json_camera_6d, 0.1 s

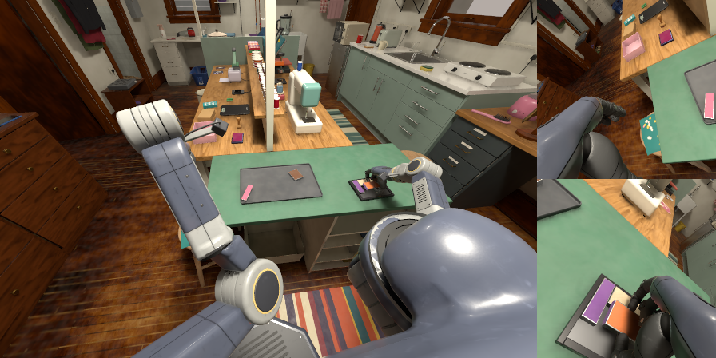R 451 33 787, 0 68 74, -17 -72 67, 19, tips 17 23 107, 18 70 107, 6 44 63, -10 42 56, -22 42 51. L -208 -7 489, 0 70 71, 45 63 -63, 96, tips 15 12 123, 21 -106 124, 4 -106 125, -13 -107 122, -28 -104 102. Camera 616, 0 -70 -71
{"right": {"position": [0.451, 0.033, 0.787], "rotation": [-0.985, 0.127, -0.114, -0.171, -0.724, 0.668], "gripper": 0.019, "thumb": [0.017, 0.023, 0.107], "index": [0.018, 0.070, 0.107], "middle": [0.006, 0.044, 0.063], "ring": [-0.010, 0.042, 0.056], "little": [-0.022, 0.042, 0.051]}, "left": {"position": [-0.208, -0.007, 0.489], "rotation": [0.891, -0.322, 0.319, 0.453, 0.634, -0.627], "gripper": 0.096, "thumb": [0.015, 0.012, 0.123], "index": [0.021, -0.106, 0.124], "middle": [0.004, -0.106, 0.125], "ring": [-0.013, -0.107, 0.122], "little": [-0.028, -0.104, 0.102]}}

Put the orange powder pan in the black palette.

{"right": {"position": [0.451, 0.040, 0.793], "rotation": [-0.985, 0.128, -0.112, -0.170, -0.769, 0.616], "gripper": 0.004, "thumb": [0.018, 0.035, 0.102], "index": [0.020, 0.057, 0.102], "middle": [0.006, 0.044, 0.063], "ring": [-0.010, 0.041, 0.056], "little": [-0.021, 0.042, 0.052]}, "left": {"position": [-0.208, -0.007, 0.489], "rotation": [0.891, -0.323, 0.320, 0.455, 0.633, -0.626], "gripper": 0.096, "thumb": [0.015, 0.012, 0.123], "index": [0.021, -0.106, 0.124], "middle": [0.004, -0.106, 0.125], "ring": [-0.013, -0.107, 0.122], "little": [-0.028, -0.104, 0.102]}}
